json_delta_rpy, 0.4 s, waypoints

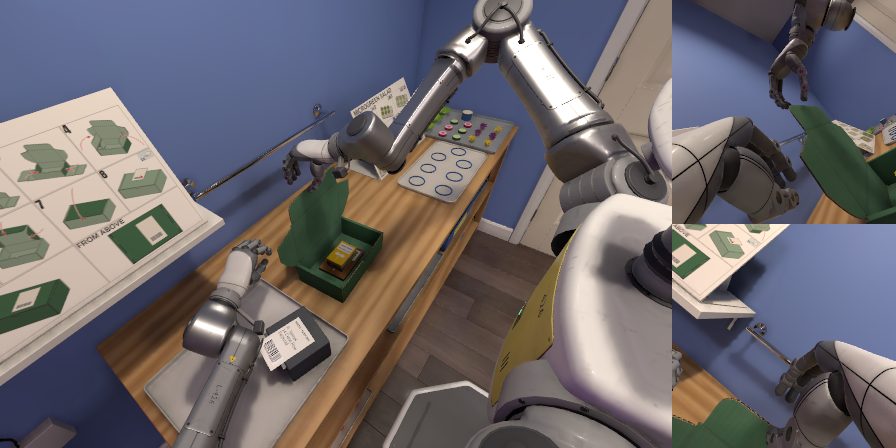R 666 -92 310, 34 6 -94, 93 14 34, 36, tips 14 24 134, 25 76 136, 7 77 135, -11 77 131. L 672 69 176, 33 -72 -61, -26 56 -79, 8, tips 17 -38 134, 25 -62 135, 6 -62 136, -11 -64 132. Base. Camera 202 338 762, 46 -55 -69, -80 -60 -5

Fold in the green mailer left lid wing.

{"right": {"position": {"x": 0.0, "y": 3.7, "z": -35.3}, "grip": 0.11, "thumb": {"thumb_x": 2.3, "thumb_y": 12.0, "thumb_z": 0.5}, "index": {"index_x": 0.0, "index_y": -12.4, "index_z": 0.1}, "middle": {"middle_x": 0.0, "middle_y": -12.5, "middle_z": 0.1}, "ring": {"ring_x": 0.0, "ring_y": -11.0, "ring_z": 0.0}}, "left": {"position": {"x": 0.4, "y": -1.1, "z": -0.8}, "rotation": {"roll": -0.1, "pitch": 0.1, "yaw": 0.0}, "thumb": {"thumb_x": -0.3, "thumb_y": 0.5, "thumb_z": 0.1}, "index": {"index_x": 0.0, "index_y": -0.1, "index_z": 0.5}, "middle": {"middle_x": 0.0, "middle_y": -0.1, "middle_z": 0.0}, "ring": {"ring_x": 0.0, "ring_y": -0.7, "ring_z": -0.1}}}
